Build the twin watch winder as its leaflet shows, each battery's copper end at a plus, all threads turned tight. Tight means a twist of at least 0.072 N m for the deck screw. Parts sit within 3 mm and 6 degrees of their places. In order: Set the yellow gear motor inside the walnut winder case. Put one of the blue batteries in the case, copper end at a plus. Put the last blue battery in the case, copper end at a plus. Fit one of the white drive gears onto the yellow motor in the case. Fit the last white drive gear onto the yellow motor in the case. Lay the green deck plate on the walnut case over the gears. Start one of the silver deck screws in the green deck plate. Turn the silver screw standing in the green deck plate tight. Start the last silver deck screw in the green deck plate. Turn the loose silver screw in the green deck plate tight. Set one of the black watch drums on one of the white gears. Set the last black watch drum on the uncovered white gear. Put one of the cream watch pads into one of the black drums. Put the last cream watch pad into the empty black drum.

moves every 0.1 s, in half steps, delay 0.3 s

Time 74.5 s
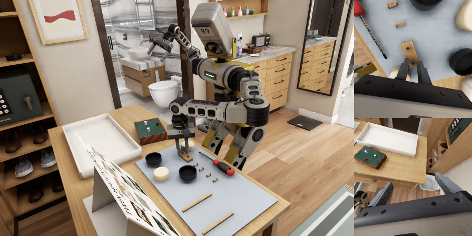C525 R455563613437568462428467562110e522576673 L491639453500600500400500497024e558583425

L500500500500500500500
hold
hold
hold
L500484500
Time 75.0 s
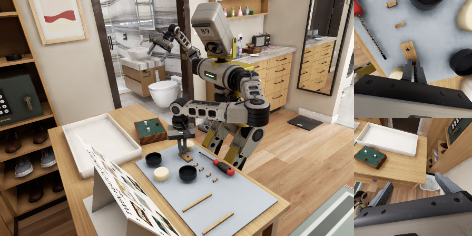C525 R455563613437568462428467562110e522576673 L491639453500600500400500497008e558583425

L498464501
L498442504
L493432513
L474450545
L456476577e429480520
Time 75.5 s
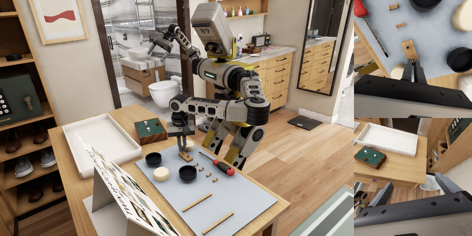C525 R455563613437568462428467562110e522576673 L491631454500600500400500496008e557581425

L447492592e412484530
L445496596
L445498599
L444496600
L444496600
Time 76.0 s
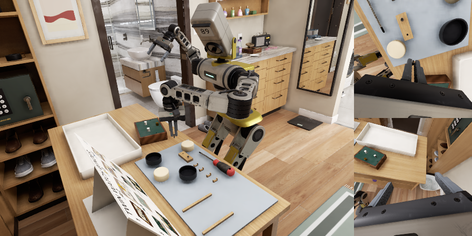C525 R455563613437568462428467562110e522577673 L480624473500600500400500497008e538576432

L445496599
L447498597
L445496599
L444496597
L444496597
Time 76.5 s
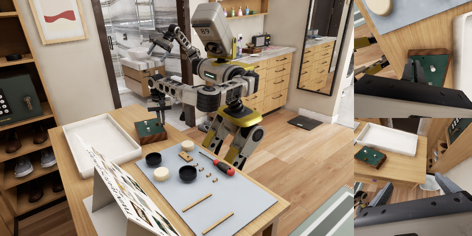C525 R455563613437568462428467562110e522577673 L466623498501600500400501497008e519575446

L444498597
L449502591
L466520560
L483536526
L493528508
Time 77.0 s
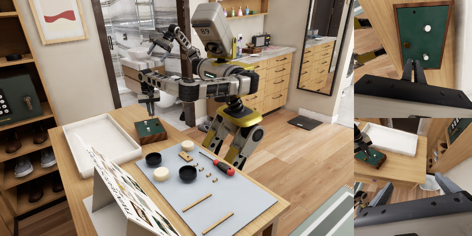C525 R455563613437568462428467562110e522577673 L451622525501600500400501496008e502574471

L498510501
hold
hold
hold
hold
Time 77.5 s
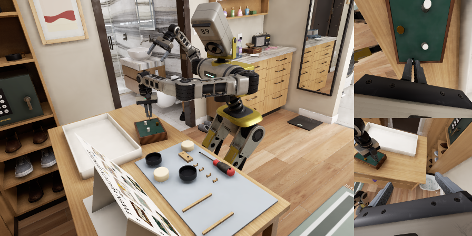C525 R455563613437568462428467562110e522577673 L448628531500600500400500497008e499576481

hold
L500502497
L500506497
L500510497
L500510500
L500510500
L500508500
L500508500
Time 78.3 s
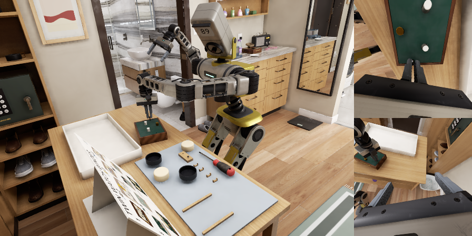C525 R455563613437568462428467562110e522577673 L448629531500600500400500497008e499577480

L500510500
L500510500
L500510500
L500508500
hold
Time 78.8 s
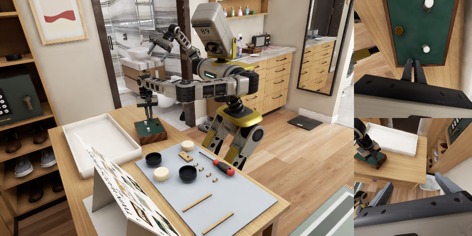C525 R455563613437568462428467562110e522577673 L448632531500600500400500497008e499578480

hold
L499500498500548500500
L499500498500596500500
L499500498500612500500
L499500498498614501500
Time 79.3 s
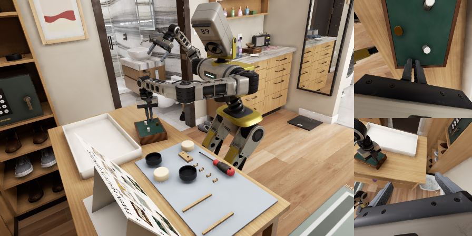C525 R455563613437568462428467562110e522577673 L448633531500600500401500511008e499579480

L500500500498614501500
L500500500500614500500
L500500500500614500500
L502500499500614500500
L502500499500614500500
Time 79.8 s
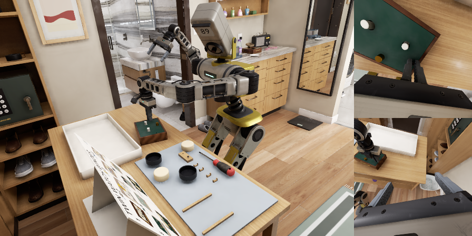C525 R455563613437568462428467562110e522577673 L447633531500600500463500593008e499579481

L502500499500614500500
L500500497498614501500
L500500497498614501500
L500500497499614498500
L500500497499614498500
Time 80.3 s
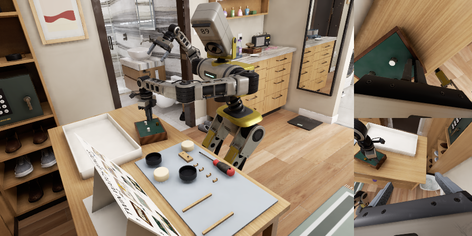C525 R455563613437568462428467562110e522577673 L447633531500600501556500583008e499579481

L500500497498614501500
L500500497498614501500
L500500497500614500500
L499500498500614500500
L499500498498614501500
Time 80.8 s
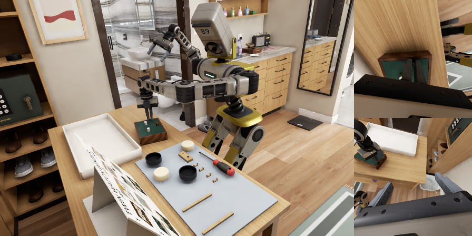C525 R455563613437568462428467562110e522577673 L448633532500600500598500479008e499579481

L499500498498614501500
L499500498500614500500
L499500498500614500500
L499500498500614500500
L499500498500606500500
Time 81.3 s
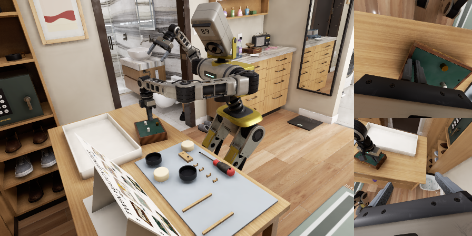C525 R455563613437568462428467562110e522577673 L448633531500600500537500407008e499579480

L499500498500566500500
L497500500500524500500
hold
L500500500
L500500500
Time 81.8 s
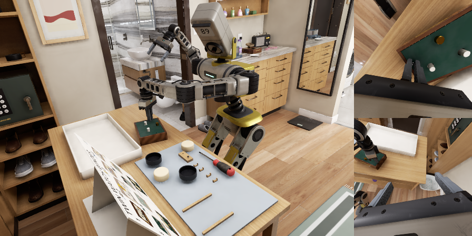C525 R455563613437568462428467562110e522577673 L448633531500600500456500410008e499579480

L500500500500500500510
L500500500500500500508
hold
hold
L500500500500492500500
L500500500500454500500
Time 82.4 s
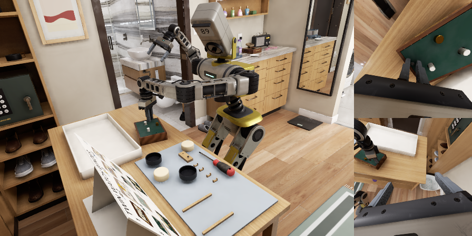C525 R455563613437568462428467562110e522577673 L448633531500600500455500410016e499579480

L500500500500414500500
L500500500500396500500
L500500500500392500500
L500500500500392500500
L500500500500392500500
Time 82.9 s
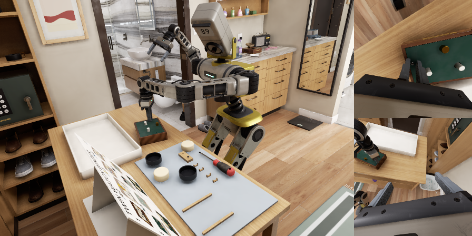C525 R455563613437568462428467562110e522577673 L448633531500600500498500400016e499578480

L500500500500392500500
L500500500500392500500
L500500500500392500500
L500500500500392500500
L500500500500392500500
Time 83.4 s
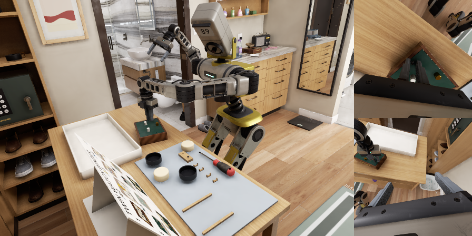C525 R455563613437568462428467562110e522577673 L448633531500600500589500455016e499578480

L500500500500392500500e498504501
L500500500500392500500
L500500500500392500500
L498500501500392500500
L498500501500392500500
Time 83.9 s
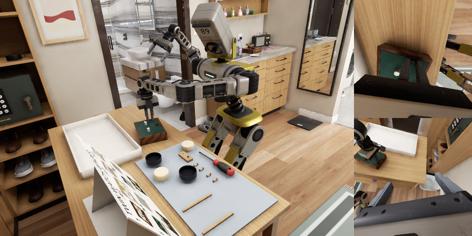C525 R455563613437568462428467562110e522577673 L448633531500600500590500545016e499578480

L500500500500392500500
L500500500500392500500
L500500500500390500500
L500498500500390500500
L500498500500392500500
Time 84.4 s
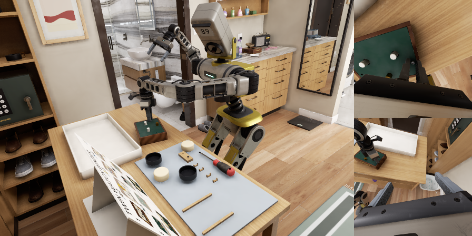C525 R455563613437568462428467562110e522577673 L448633531500600500508500600016e499578480

L500500500500392500500e498506501
L500500500500392500500
L500500500500392500500
L500500500500392500500
L500500500500400500484
